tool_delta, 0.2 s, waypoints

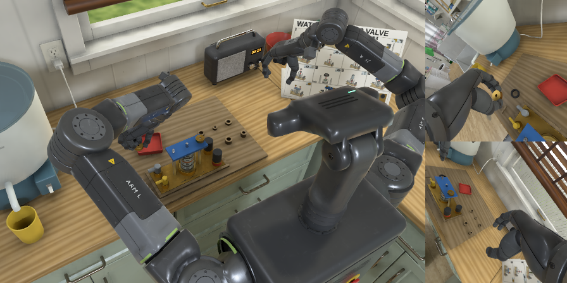R 227 692 865, 1 100 1, -88 0 48, 52, tips 15 13 124, 24 80 125, 6 81 125, -10 40 66, -22 39 60. L -174 805 683, 0 100 -1, 99 0 12, 19, tips 13 -29 124, 24 -62 125, 6 -65 125, -10 -43 56, -22 -42 51. Base. Camera 994, 3 75 66, 100 -5 0

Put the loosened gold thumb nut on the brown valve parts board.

R500499500500500501500t500500500i500499500m500500500r500500500l500500500 L497456507500500539484t502484495i499506498m500510496r500500500l500500500 B500500500
